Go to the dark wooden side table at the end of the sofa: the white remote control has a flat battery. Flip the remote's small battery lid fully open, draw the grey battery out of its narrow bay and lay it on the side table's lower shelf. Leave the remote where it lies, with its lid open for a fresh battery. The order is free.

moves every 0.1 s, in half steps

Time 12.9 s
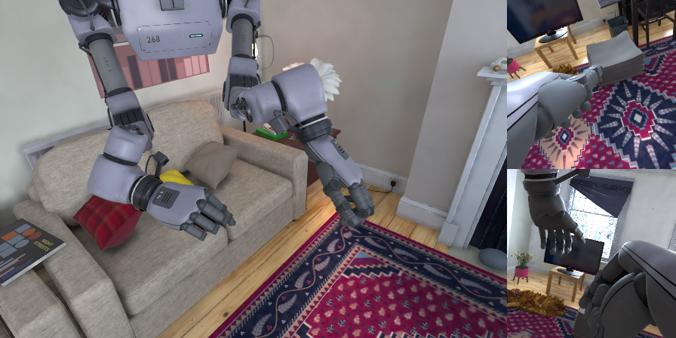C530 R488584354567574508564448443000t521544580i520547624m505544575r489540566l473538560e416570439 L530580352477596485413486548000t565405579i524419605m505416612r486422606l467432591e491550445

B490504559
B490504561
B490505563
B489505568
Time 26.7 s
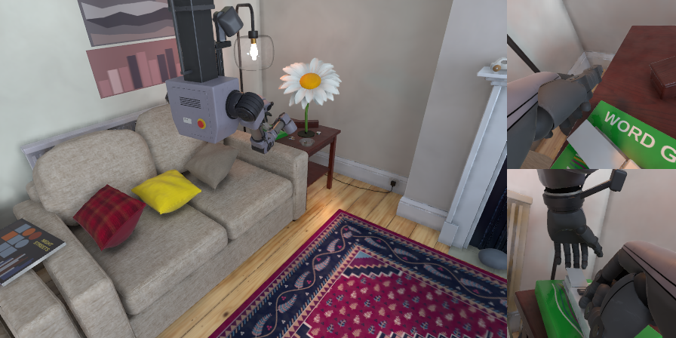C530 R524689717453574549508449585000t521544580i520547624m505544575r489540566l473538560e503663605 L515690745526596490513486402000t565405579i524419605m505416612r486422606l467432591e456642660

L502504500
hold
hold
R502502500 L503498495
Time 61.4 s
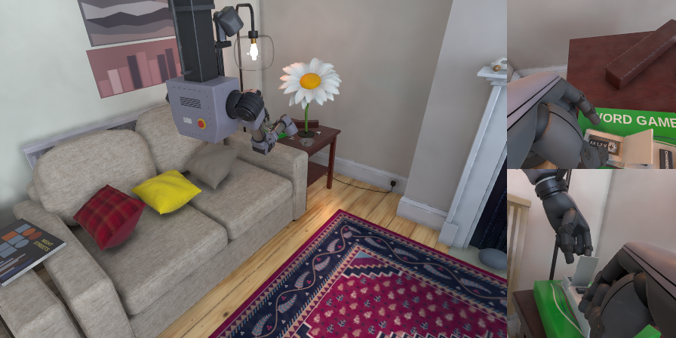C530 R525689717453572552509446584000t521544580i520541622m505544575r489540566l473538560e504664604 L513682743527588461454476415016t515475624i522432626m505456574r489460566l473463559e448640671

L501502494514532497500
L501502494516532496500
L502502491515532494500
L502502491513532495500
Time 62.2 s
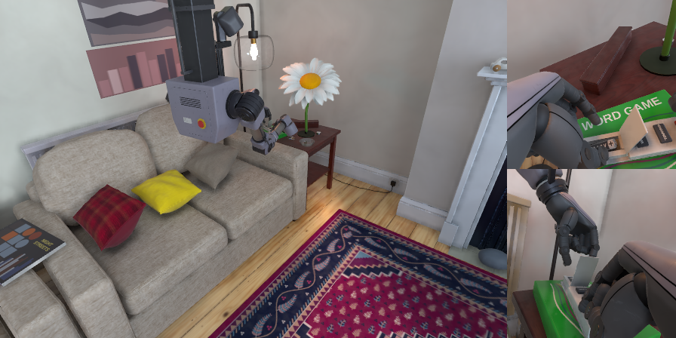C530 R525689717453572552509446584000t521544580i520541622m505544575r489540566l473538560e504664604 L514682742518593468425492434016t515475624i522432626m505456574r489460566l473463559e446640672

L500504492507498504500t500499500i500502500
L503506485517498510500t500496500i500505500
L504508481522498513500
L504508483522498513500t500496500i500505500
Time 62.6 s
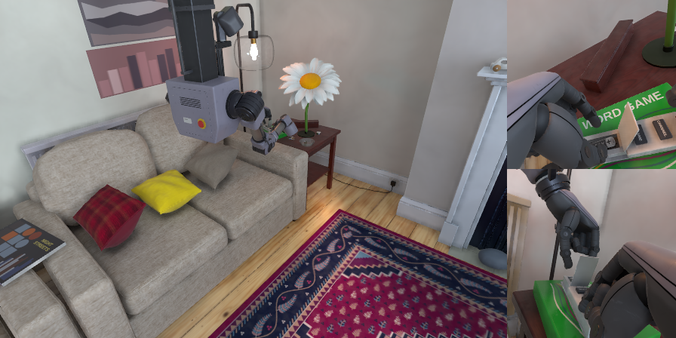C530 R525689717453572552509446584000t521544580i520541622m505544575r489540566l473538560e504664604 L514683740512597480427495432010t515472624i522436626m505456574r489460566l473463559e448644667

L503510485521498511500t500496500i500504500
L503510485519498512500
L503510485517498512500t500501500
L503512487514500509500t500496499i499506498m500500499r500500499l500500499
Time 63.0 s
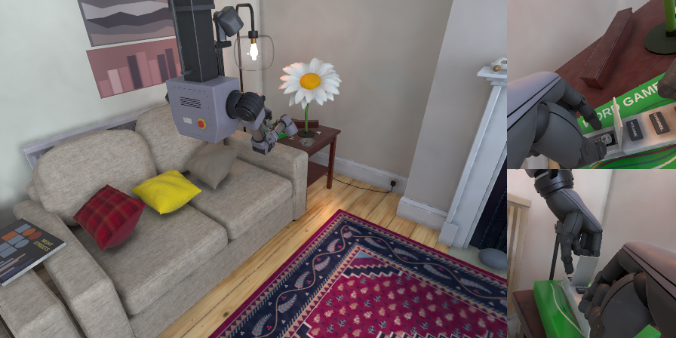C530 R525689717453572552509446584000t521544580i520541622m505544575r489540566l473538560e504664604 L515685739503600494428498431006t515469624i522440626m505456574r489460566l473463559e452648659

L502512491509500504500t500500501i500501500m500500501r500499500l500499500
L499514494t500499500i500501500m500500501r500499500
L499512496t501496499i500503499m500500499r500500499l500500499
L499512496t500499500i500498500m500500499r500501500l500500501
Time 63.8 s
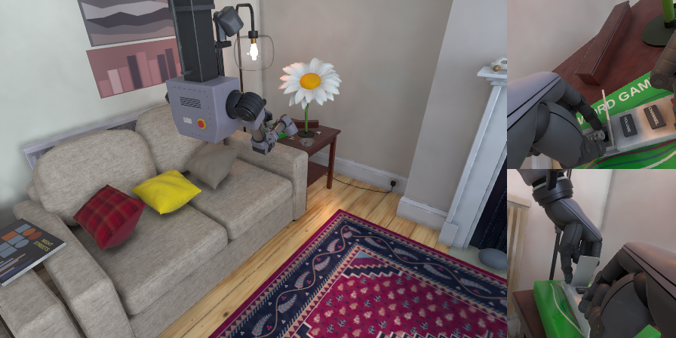C530 R525689717453572552509446584000t521544580i520541622m505544575r489540566l473538560e504664604 L515689738502600497428499430004t515467624i522440625m505456574r489460566l473462560e452649657

hold
L498496499
L498492499
L496488501
L496490499
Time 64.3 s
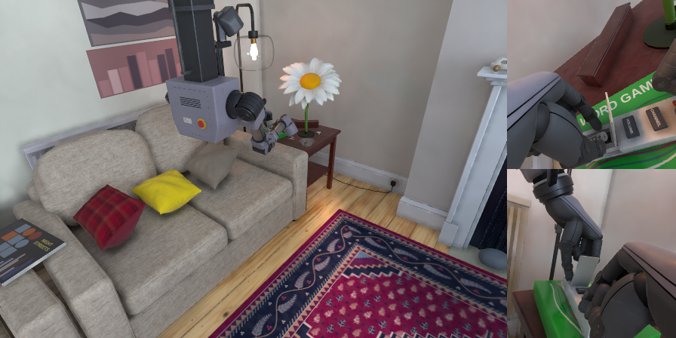C530 R525689717453572552509446584000t521544580i520541622m505544575r489540566l473538560e504664604 L515687739503600497428499430004t515467624i522440625m505456574r489460566l473462560e452649657

L496494499
hold
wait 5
L498502499
hold
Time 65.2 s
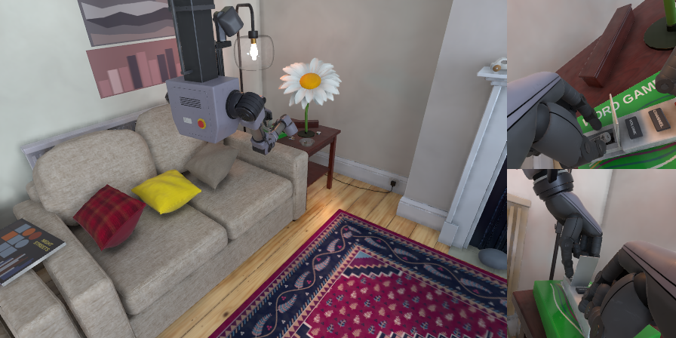C530 R525689717453572552509446584000t521544580i520541622m505544575r489540566l473538560e504664604 L515686739502600497428499430004t515467624i522440625m505456574r489460566l473462560e452649658

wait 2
Lt500501500i500498501
Lt499510502i501487503
Lt499526502i502472503
Lt500535500i503466500
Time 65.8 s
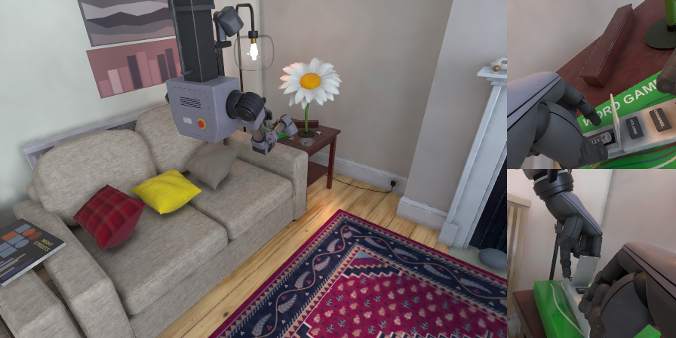C530 R525689717453572552509446584000t521544580i520541622m505544575r489540566l473538560e504664604 L515686739503600497428499430021t514477626i523426628m505456574r489460566l473462560e452649658

Lt501534497i503469496
Lt501522496
Lt500511497
hold
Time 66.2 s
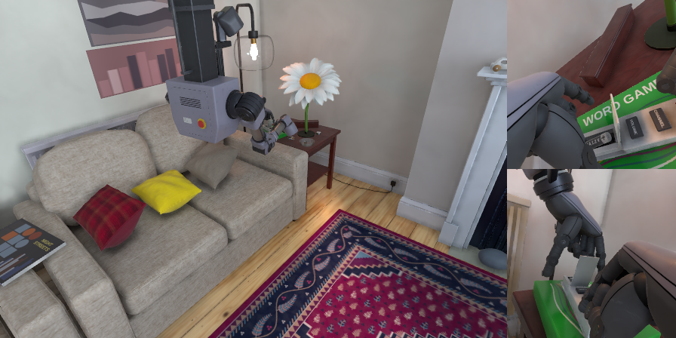C530 R525689717453572552509446584000t521544580i520541622m505544575r489540566l473538560e504664604 L515686739502600497428499430069t515510623i526396625m505456574r489460566l473462560e452649658

Li500499500
Lt500494501i500504501
Lt500490501i499509501
L499504496t500488501i499512501
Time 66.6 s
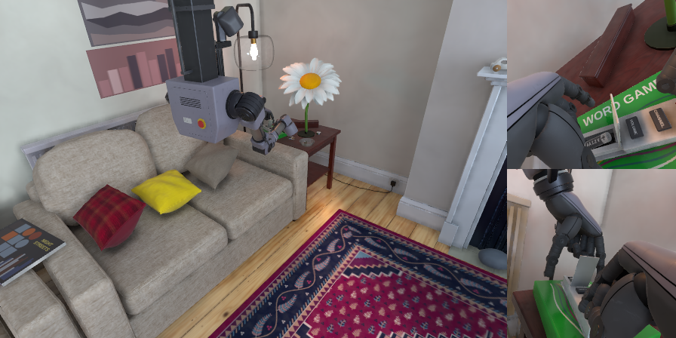C530 R525689717453572552509446584000t521544580i520541622m505544575r489540566l473538560e504664604 L515686739503600497428499430060t515504624i525402626m505456574r489460566l473462560e452649658

Lt500489498i499511499
Lt500489493i499510495
Lt500489488i499510490
Lt500489487i499510487
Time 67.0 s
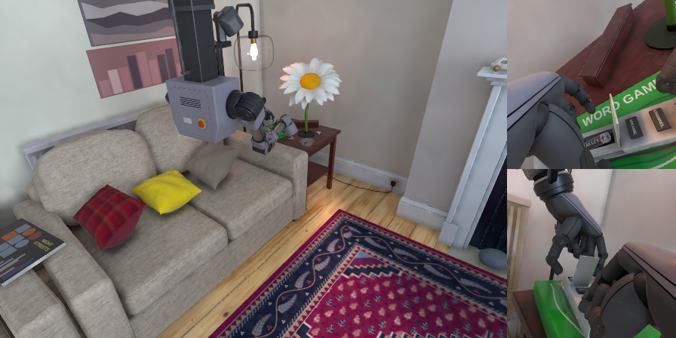C530 R525689717453572552509446584000t521544580i520541622m505544575r489540566l473538560e504664604 L515686739503600497428499430037t515489615i524417618m505456574r489460566l473462560e452649658

Lt500490491i499509489
Lt500490496i499509494
Lt500490498i499510497
Lt500494499i499506499
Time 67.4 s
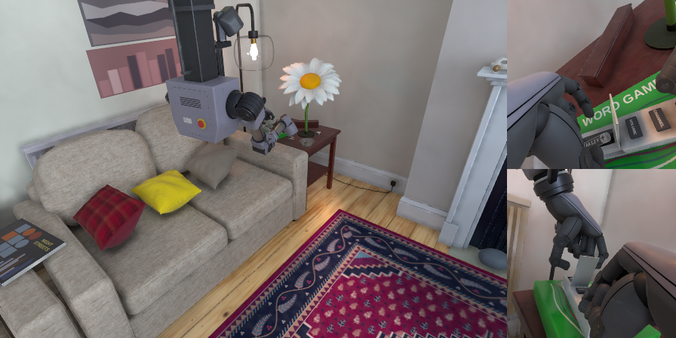C530 R525689717453572552509446584000t521544580i520541622m505544575r489540566l473538560e504664604 L515686739503600497428499430019t515477609i523430610m505456574r489460566l473462560e452649658

Li499505500
Li500503500
Li500503500
Lt500499500
L497504497t500501500
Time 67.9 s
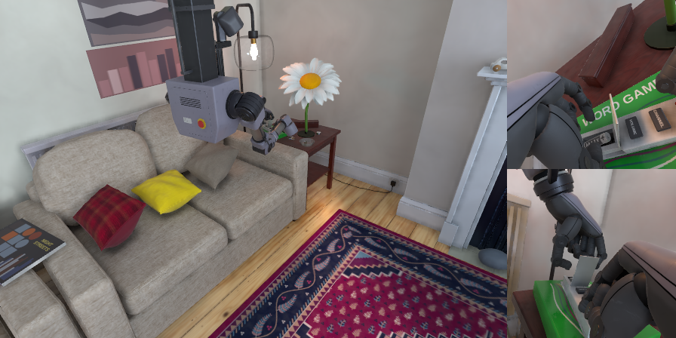C530 R525689717453572552509446584000t521544580i520541622m505544575r489540566l473538560e504664604 L515686739503600497428499430015t515475608i523434609m505456574r489460566l473462560e452649658

Lt501497499i500504498m500500498r500500499l500500499
Lt500499500i500500501m500500499r500500499l500500499
Lt500498500i500502500
Li500498501m500500501r500500501l500500501
Lr500500501l500500501
L499504496
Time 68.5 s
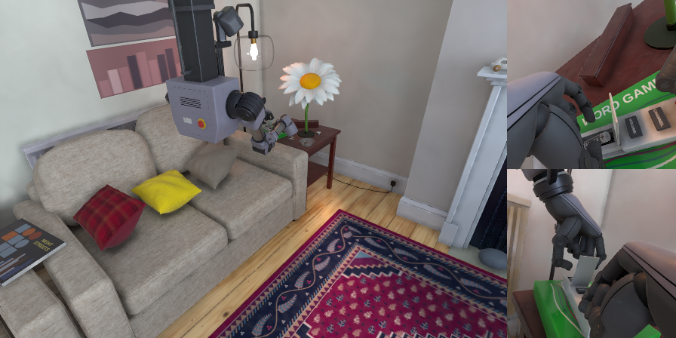C530 R525689717453572552509446584000t521544580i520541622m505544575r489540566l473538560e504664604 L515687739503600497428499430012t516473608i523435610m505456574r489460566l473462560e452649658

hold
L497506497
hold
L497506497
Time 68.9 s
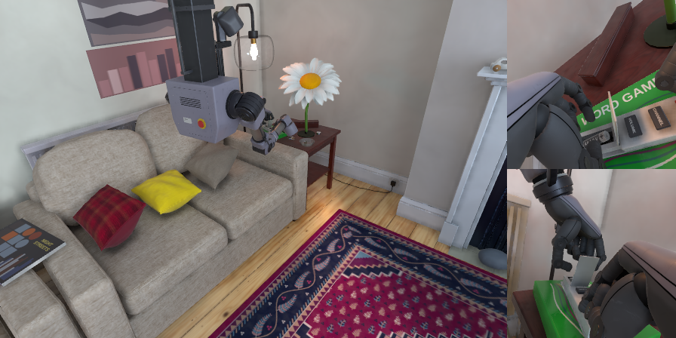C530 R525689717453572552509446584000t521544580i520541622m505544575r489540566l473538560e504664604 L515687739503600497428499430013t516473608i523434610m505456574r489460566l473462560e452649657

hold
L499506496
hold
hold
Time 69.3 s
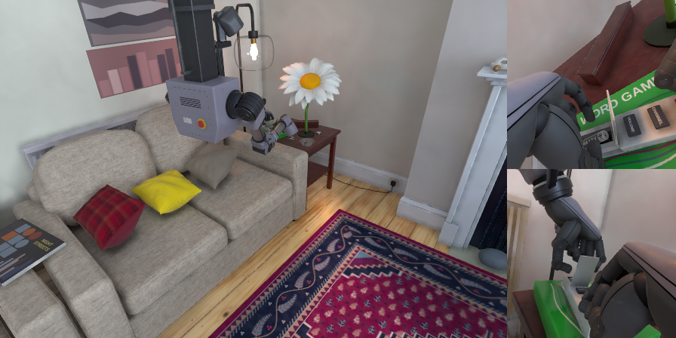C530 R525689717453572552509446584000t521544580i520541622m505544575r489540566l473538560e504664604 L515688739502600496428499430013t516473608i523434610m505456574r489460566l473462560e452649657

hold
L497508497506508499500t500497500i500503500
L497514497509516496500t500498500i500502499l500500499
L497518497511520495500t500495499i499505498m500500498r500500498l500500498
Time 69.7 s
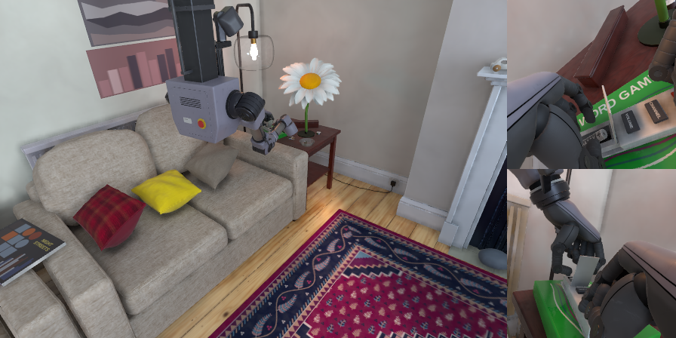C530 R525689717453572552509446584000t521544580i520541622m505544575r489540566l473538560e504664604 L515690739504600501423504436010t516471608i522436609m505456574r489460566l473462559e451651657

L497518497511518495500t500499500i500501500m500500501r500500499l500501500
L499516496507512496500t500499500i500502500m500501500l500501500
L497514497t500502501i500499501m500500501r500500501l500500501
L500512498t500501501
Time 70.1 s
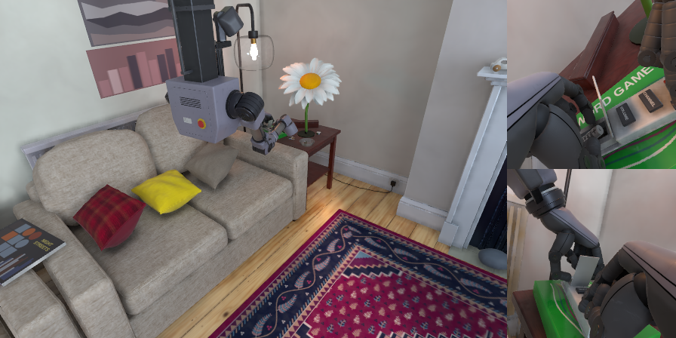C530 R525689717453572552509446584000t521544580i520541622m505544575r489540566l473538560e504664604 L515692739506600505419508442008t516470608i522438609m505457574r489460565l473463559e449653656

L497510497
L497506497
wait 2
L499506494t500497500i500503500
L500506492t500495500i500505500
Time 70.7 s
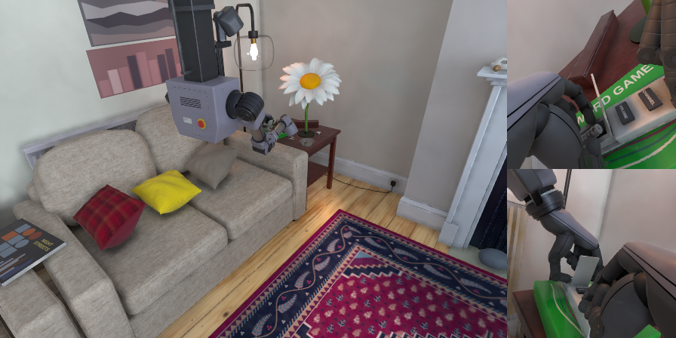C530 R525689717453572552509446584000t521544580i520541622m505544575r489540566l473538560e504664604 L515693739506600505419508442006t516469608i522439609m505457574r489460566l473463560e449653656

hold
Li500505500
L499504494i500500501
Lt500498501i500499500
Lt500497501
Lt500497501
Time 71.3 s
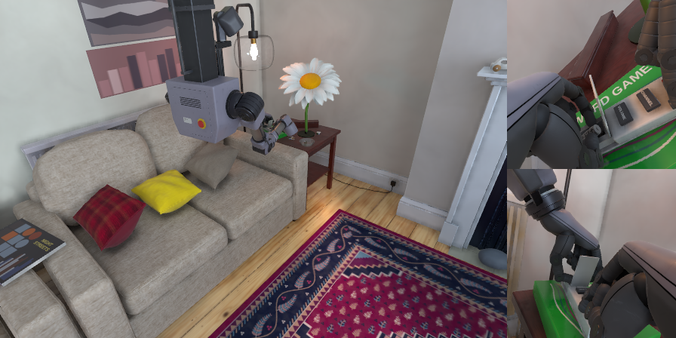C530 R525689717453572552509446584000t521544580i520541622m505544575r489540566l473538560e504664604 L515693739506600505419508442000t516463608i522441610m505457574r489460566l473463560e449653656

Lt499500500
Lt500499499i500503499
Lt500498498i499505498m500500497r500500498l500500498
Lr500500497
Lt501497499m500500497l500500497
Lt501496499m500500497r500500497
Lt501495498i500505498m500500497r500500497l500500498
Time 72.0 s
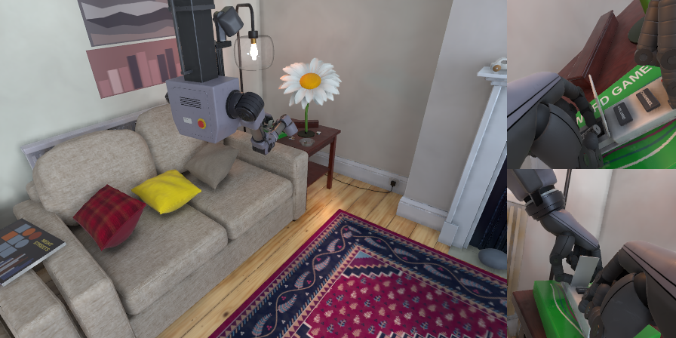C530 R525689717453572552509446584000t521544580i520541622m505544575r489540566l473538560e504664604 L515693739506600505419508442000t516463608i522442609m505456570r489460563l473462557e449653656

L499500496m500500497l500500498
L499494496t501494498i500506497m500500497r500500497l500500498
L499488494
L499486496t501493497i500507496m500500497r500499497l500499498
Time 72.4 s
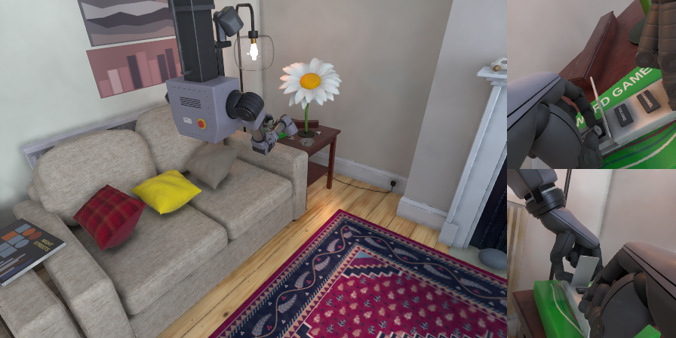C530 R525689717453572552509446584000t521544580i520541622m505544575r489540566l473538560e504664604 L515692739506600505419508442000t516463608i522442610m505456567r489460559l473462554e449653656

L499486496
L499486496t500498499i500502499m500499498l500499498
L497486497t500498500i500502500r500498499l500499499
L497490497t499501503i500500503m500500510r500501509l500501507
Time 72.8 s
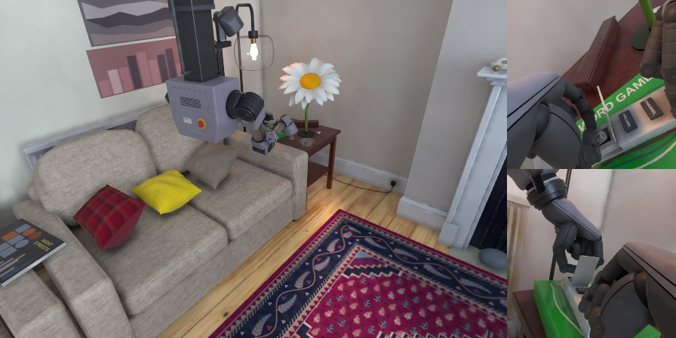C530 R525689717453572552509446584000t521544580i520541622m505544575r489540566l473538560e504664604 L515688739506600505419508442000t516458606i521447607m505456564r488458557l473461552e450652656

Lt500499502i500502502m500501510
Lt500498501i500503501
R497502497500500500500 Lt501498499i500502499m500500502r500500502l500500501
Lt501495497i500505497m500500498r500500498l500500498
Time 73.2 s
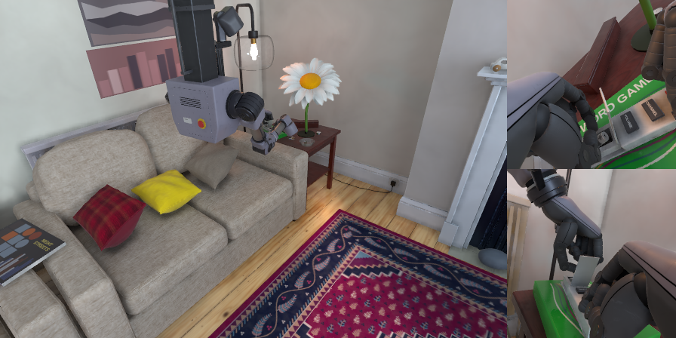C530 R525689717453572552509446584000t521544580i520541621m505544575r489540566l473538560e504664604 L515688739506600505419508442000t515459609i521448610m505457574r489460566l473462559e450652656

Lt501492496i499507496m500500497r500500497
Lm500500497r500500497l500500497
Ri500496498 Lm500500497r500500497
Lt502495497i500504497m500500497r500500497l500500498
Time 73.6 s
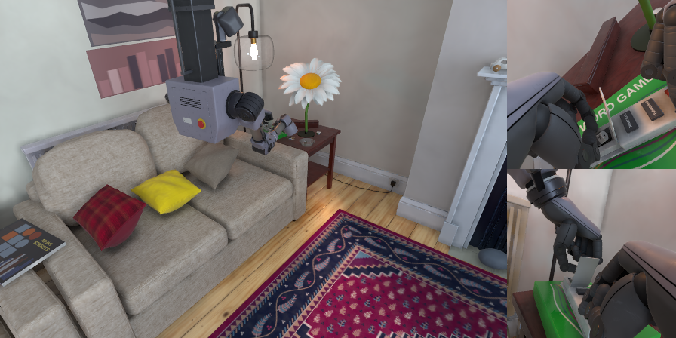C530 R525689717453571552509446583000t521544580i520538620m505544575r489540566l473538560e504664604 L515688738506600505419508442000t515457608i521449609m505457570r489460562l473462556e450652656

R500504498 L498496500t501499499i500501499m500500497r500500497l500500498
R500500498i500497499 L497486505m500500497r500499497l500499498
R499502496496498499500i500497499 L496480507i500501499m500499498r500499499
R497506495493498498500 L496480507i500501499
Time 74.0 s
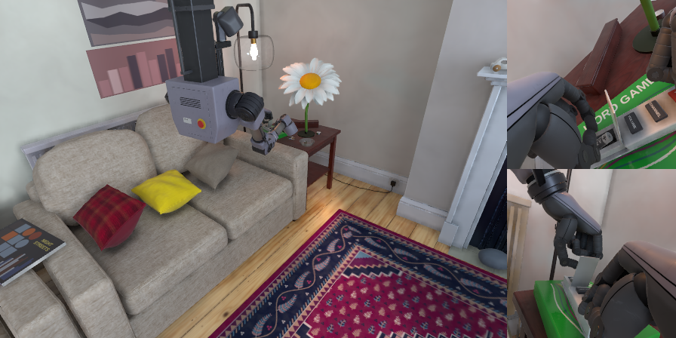C530 R525689716453572551509447584000t521544580i520539621m505544575r489540566l473538560e504664604 L514685739506600505419508442000t515458608i521448609m505456567r488459559l473462554e450652657

R497506497494498499500i500498498 L495486505m500500501
Ri500497498 L497494503r500500501l500500501
Ri500495497
Ri500496498
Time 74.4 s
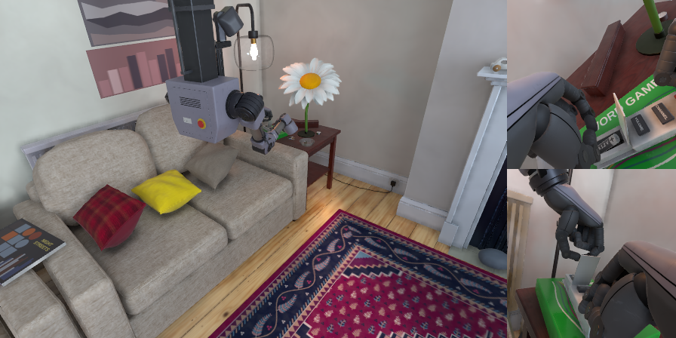C530 R525689716453574549508449585000t521544580i520540621m505544575r489540566l473538560e503663604 L514683740506600505419508442000t515458608i521448609m505456568r488459560l473462555e450651658

L500502498
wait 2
Ri500497499 L500500500
Lt500499499
L500502500
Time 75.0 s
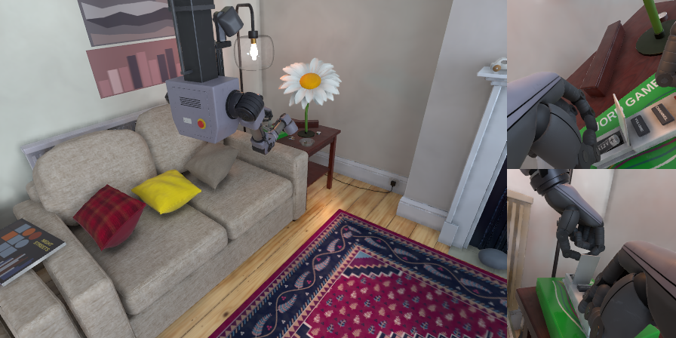C530 R525689716453574548508449586000t521543580i520541622m505544575r489540566l473538560e503663604 L514683740506600505419508442000t515458608i521448609m505456568r488459560l473462555e450651658

Ri500497498
hold
Ri500499499 Li500501501
Ri500502500 Lt500503505i500493508m500500501
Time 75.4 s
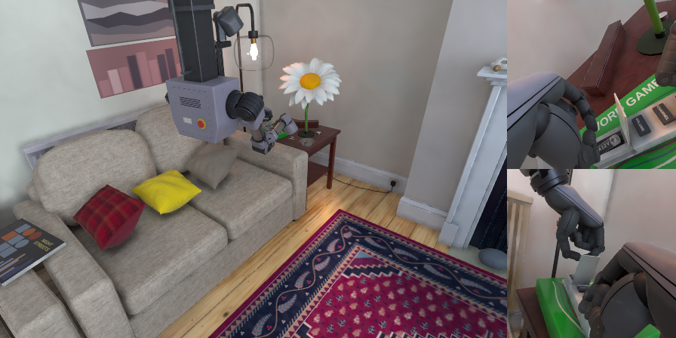C530 R525689716453574549508449586000t521544580i520540621m505544575r489540566l473538560e503663604 L514683740506600505419508442000t515458608i521448610m505456568r488459560l473462555e450651658

Ri500502501 Lt498519515i502474517m500500503r500500502
Lt499541517i503460516m500500505r500501504l500500502
Lt501547510i504457506m500500505r500501505l500501504
Ri500499500 Li502474499m500500504r500501504l500501504
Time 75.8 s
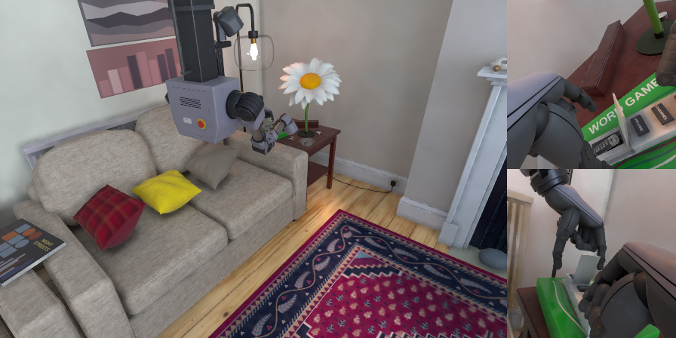C530 R525689716453574548508449586000t521544580i520542622m505544575r489540566l473538560e503663604 L514683740506600505419508442056t514501626i525403627m505456573r489460564l473462558e450651658

Lt502517497i502487497
Lt501507498r500500501
hold
Ri500499499
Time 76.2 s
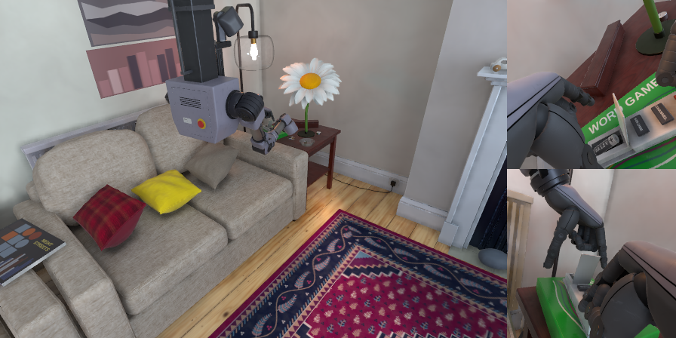C530 R525689716453574548508449586000t521544580i520542622m505544575r489540566l473538560e503663604 L514683740506600505419508442070t515512623i526398626m505456574r489460566l473463559e450651658

Ri500500499 L500500500500498500500t500494501i500501500
R498506500i500501500 L499500502495486497500t500490501i500504500
L495500505490474494500t500488501i500506500
R498508499i500501501 L496502507490466494500t500489500i500506499
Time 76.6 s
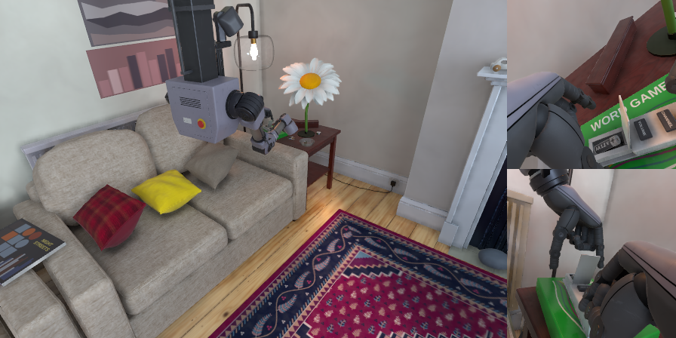C530 R525689716453574548508449586000t521544580i520543622m505544575r489540566l473538560e504663604 L514683741509600501427507432055t515501624i525405627m505456574r489460566l473463559e450651657

R498510499 L496502509490464494500t500489500
R498514499i500499499 L496500507490464492500t500489500i500506499
R498518499 L494500508490464492500t499493500i499507499
R497520497 L494502508488464495500t499495500i499510500
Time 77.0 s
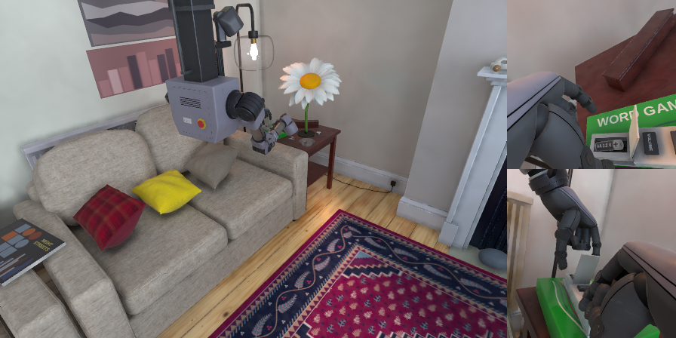C530 R525689716453573549508448585000t521544580i520543622m505544575r489540566l473538560e504663604 L513683743514599497449505414040t515490624i524414625m505456574r489460566l473463559e451651656

R497524495i500499500 L496502507488464495500t500496500i500503500
R497528495i500499500 L495502505490464492500t500501500i500501500
R497530495498500499500 L493504504490464492500t500499500i500502500
R495530495i500495498 L493504504488464495500t500499500i499505500m500500499
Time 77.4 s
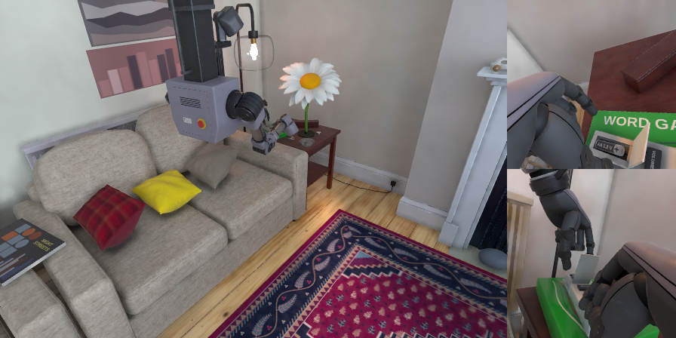C530 R525690716453573550508448585000t521544580i520545623m505544575r489540566l473538560e504664604 L512684744521598493473499404036t515488624i524418626m505456574r489460566l473463559e452650656

L495502503488464495500t500501500i500501500m500500499
R495530497 L496504501490464494500t500499500i500502500m500501500
Ri499493496 L496506499490466492500t500501500i500499500m500500501
L497506497488466493500t500499500i500501500
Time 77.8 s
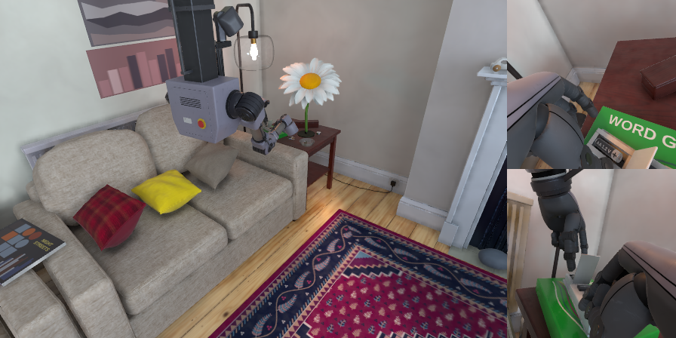C530 R525690716452573550508447585000t521544580i520544623m505544575r489540566l473538560e504664604 L512685744528596492499492400035t515488624i524419626m505457574r489460566l473463559e453649656

L497506497488464495500
L499506496488464495500
L499508494488464495500
L498508492490464492500
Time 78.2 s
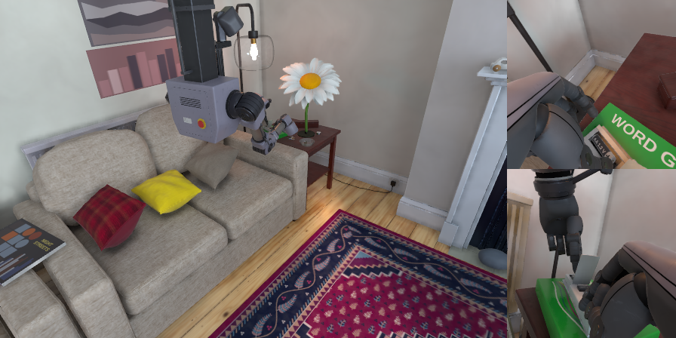C530 R525690716452573550508447585000t521544580i520543623m505544575r489540566l473538560e504664604 L513686744535593492525483405034t515487624i523420626m505456575r489460566l473463559e455646657

Ri499493497 L496508493490464492500
L496510493488464495500
Ri499491496 L499508494488468495500
Ri499490495 L499506496493480496500
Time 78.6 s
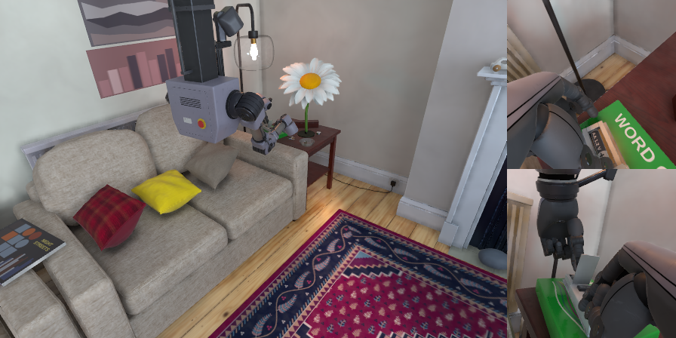C530 R525690716452573550508447585000t521544580i520543623m505544575r489540566l473538560e504664604 L513687743541591495546474415034t515487624i523420626m505456575r489460566l473463559e456644657

Ri499491495
L499502496500498500500
hold
hold
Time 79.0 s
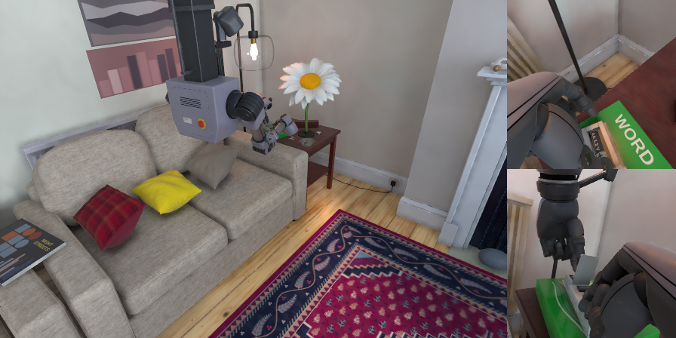C530 R525689716452573550508447585000t521544580i520542622m505544575r489540566l473538560e504664604 L513687744542591495548474416034t515487624i523420626m505456575r489460566l473463559e457644658

hold
hold
L497502495
L496502493
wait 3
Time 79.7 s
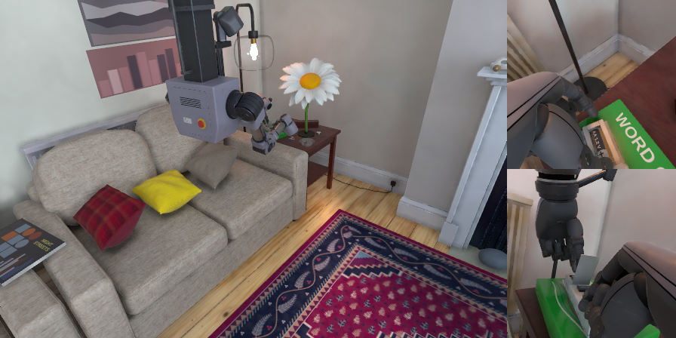C530 R525689716452573550508447585000t521544580i520542622m505544575r489540566l473538560e504664604 L513687743542591495548474416034t515487624i523420626m505456575r489460566l473463559e457644657

L499506496
L499512496
L498514499
L498512499
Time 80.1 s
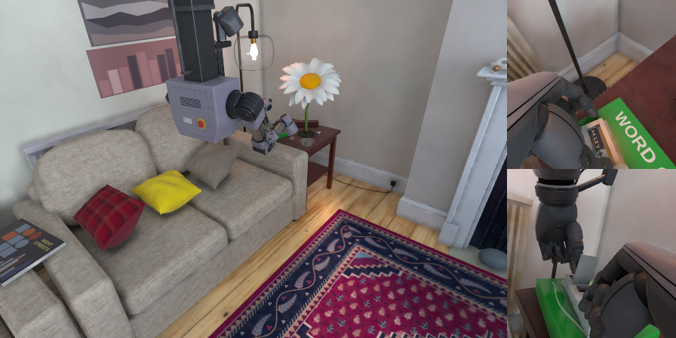C530 R525689716453573550508447585000t521544580i520543622m505544575r489540566l473538560e504664604 L513689743542591495548474416034t515487624i523420626m505456575r489460566l473463559e456644657

L498510499498502500500
L497510497
Lt500501500
hold
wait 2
